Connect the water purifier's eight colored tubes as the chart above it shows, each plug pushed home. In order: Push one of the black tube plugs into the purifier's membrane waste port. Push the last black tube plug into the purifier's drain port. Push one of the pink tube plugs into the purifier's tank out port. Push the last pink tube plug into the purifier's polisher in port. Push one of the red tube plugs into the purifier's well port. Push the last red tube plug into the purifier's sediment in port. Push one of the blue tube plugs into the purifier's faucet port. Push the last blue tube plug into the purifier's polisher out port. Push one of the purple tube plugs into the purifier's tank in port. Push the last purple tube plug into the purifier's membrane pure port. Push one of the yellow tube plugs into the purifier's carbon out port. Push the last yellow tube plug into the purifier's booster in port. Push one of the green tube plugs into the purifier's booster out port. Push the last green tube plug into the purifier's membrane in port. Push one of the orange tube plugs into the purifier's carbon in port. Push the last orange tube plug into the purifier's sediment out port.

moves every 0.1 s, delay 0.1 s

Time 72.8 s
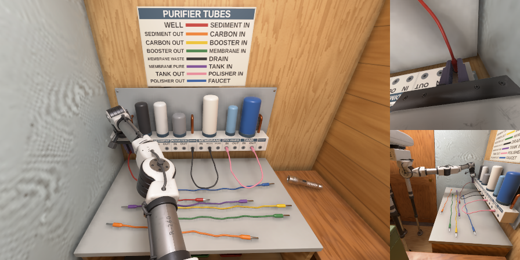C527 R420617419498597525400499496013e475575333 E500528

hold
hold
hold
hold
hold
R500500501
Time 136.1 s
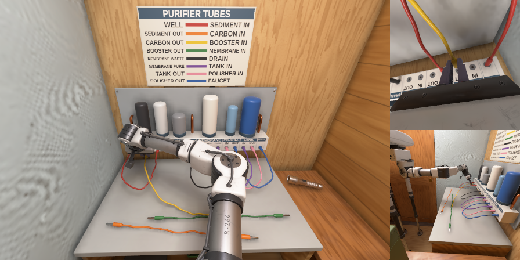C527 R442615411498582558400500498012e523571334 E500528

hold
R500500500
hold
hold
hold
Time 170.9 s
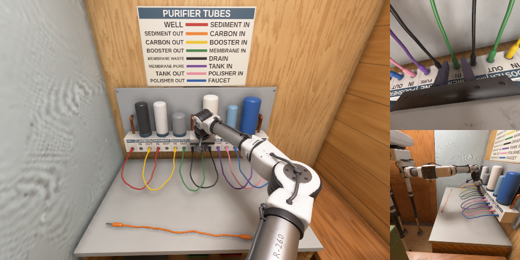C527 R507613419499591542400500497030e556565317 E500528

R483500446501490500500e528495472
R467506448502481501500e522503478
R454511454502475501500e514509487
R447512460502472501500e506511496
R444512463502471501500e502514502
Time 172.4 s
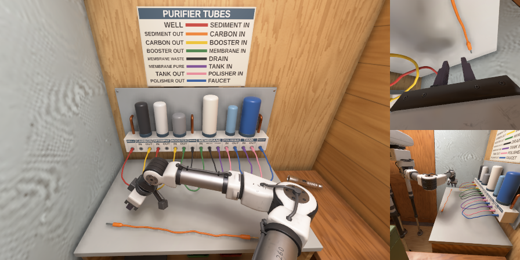C527 R439630353446583514476501403030e557583318 E500528

R482512487500493501500
R491506493
R497502498500499500500
hold
R500500500
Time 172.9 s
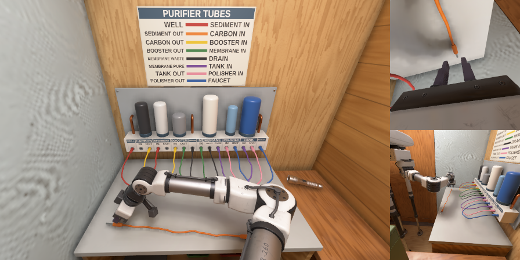C527 R430636347443582505491500400030e551588322 E500528

hold
hold
R497507500
R494516499
R493523499500499500500
R494525499e494511502
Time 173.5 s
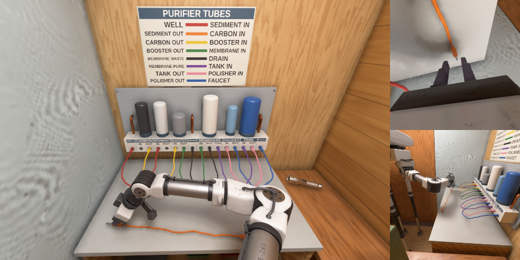C527 R428641346443582505491500400030e550590322 E500528

R496522500
R499516499
R500508500
hold
hold
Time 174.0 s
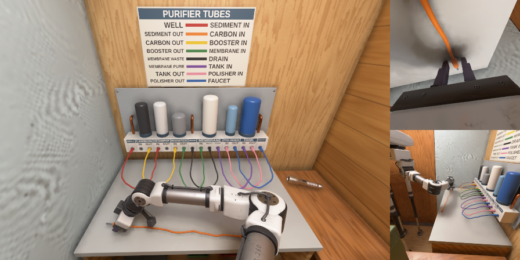C527 R426649346443582505492500400030e548595323 E500528

R500503500500499500471
hold
hold
hold
hold
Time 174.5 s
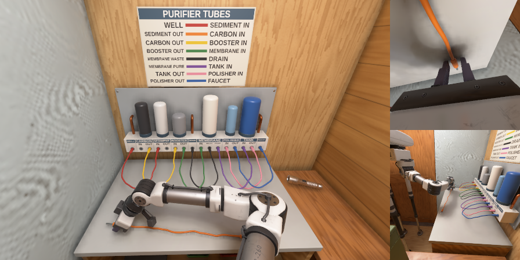C527 R426649346442582504493500400021e549596323 E500528

hold
hold
hold
R500491503500501499500
R500477505500504499500
R500463508500514500500e501476503
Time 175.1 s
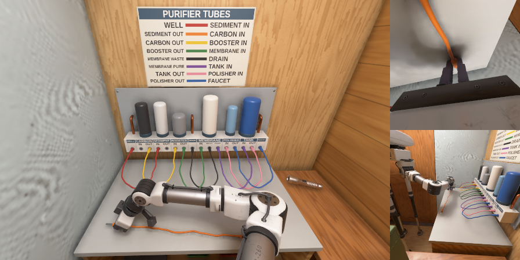C527 R427647346443582504492500400012e549595323 E500528

R501457513500524500500e499471504
R502458521500529500500e496472505
R502463528500530500500e490474508
R502470535500530500500e487476508
R503475540501531500500
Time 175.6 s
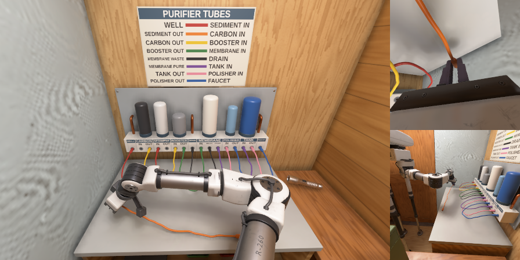C527 R427627355450582527453500412012e547581325 E500528

R504480544501531500500
R504483546501531500500
R504486546501531501500e473486511
R505487545501531501500e469486511
R505489546500531500500e467487510
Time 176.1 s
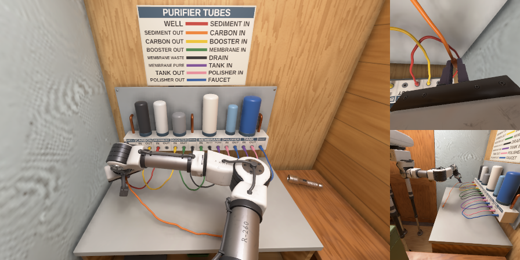C527 R429616378472582551413500452012e534572331 E500528

R504492547500529500500e462491510
R503497549501523500500e466496508
R503504547501515499500
R502508537500507499500
R501509525500502500500
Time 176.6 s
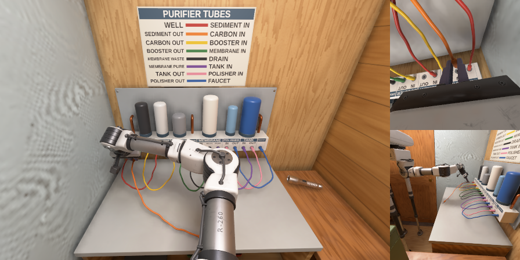C527 R431613404497581558400500495012e516569335 E500528

R500506512
hold
R500501500
hold
hold
hold
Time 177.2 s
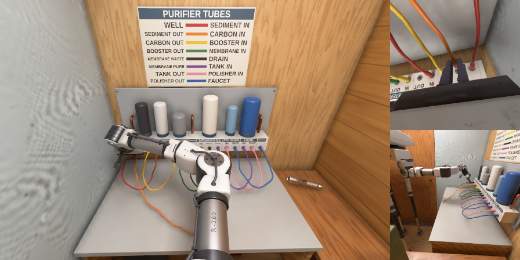C527 R431616410498581558400500497012e513572336 E500528

hold
R501500503
R502500506
R501500508
R500500508
R499500509
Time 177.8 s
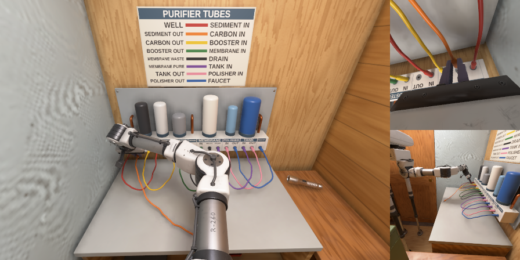C527 R431616413498582558400500497012e513572336 E500528

R499500510
R500500512e494497500
R501500513
R501499515
R500500515
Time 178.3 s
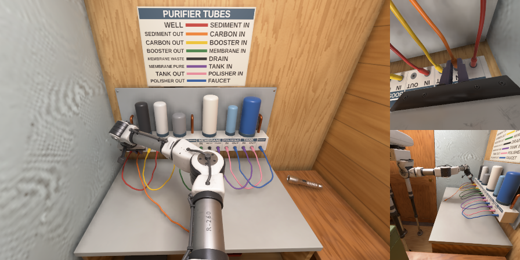C527 R431616418498582557400500497012e509572337 E500528

R500500516
R501500514
R501500509
hold
R501501504
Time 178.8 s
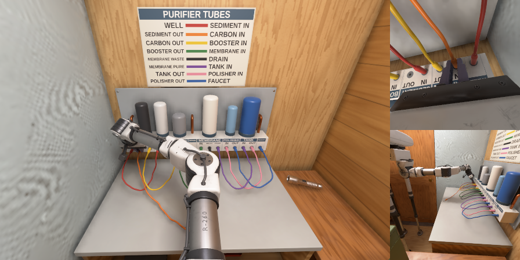C527 R431616421499583556400500497012e506572337 E500528

R501501500
R501501499
hold
hold
R501501500500501500518
hold
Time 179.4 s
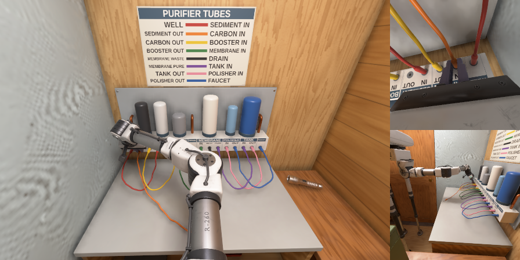C527 R431616421498581558400500497012e508573337 E500528

R501500500
hold
hold
hold
hold
hold
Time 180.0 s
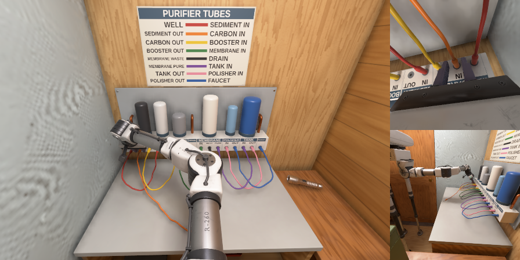C527 R431616421499581558400500498030e508572337 E500528

R500499499
R500492492
R500485481
R501485463500499500500e521485496
R503490451500497500505
R507497454499487499500
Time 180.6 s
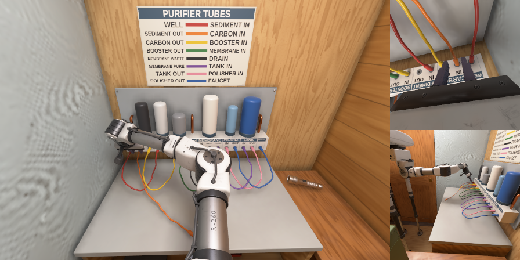C527 R431611409498581558400500496030e513569336 E500528

R510503463498476499500
R512506471498471499500e545508488
R512505476498469500500e543510486
R512504479498469500500e539511485
R514505480498469499500
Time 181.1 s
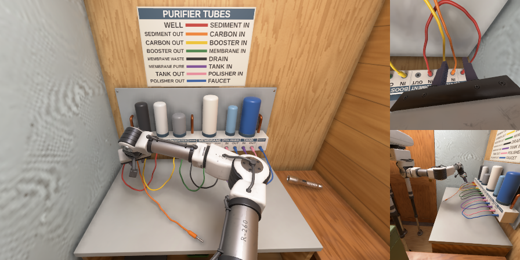C527 R437612392474582550412500453035e535571330 E500528

R514506480498469499500
R515505481498469499500
R515505481499469499500
R515505481499469498500e516515490
R515505480499469498500e513513491
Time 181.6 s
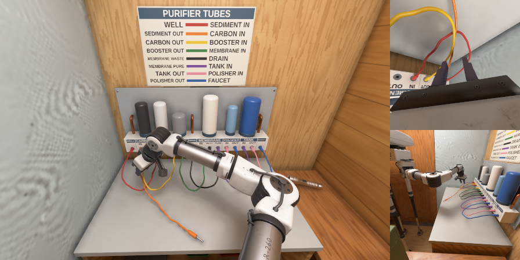C527 R445614381453584526452500412035e550580323 E500528

R516506480499469498500e508513494
R516506480499469498500e506515495
R516505481500469498500e503512497
R516505481500469498500e500509499
R516506481500469498500e499507500
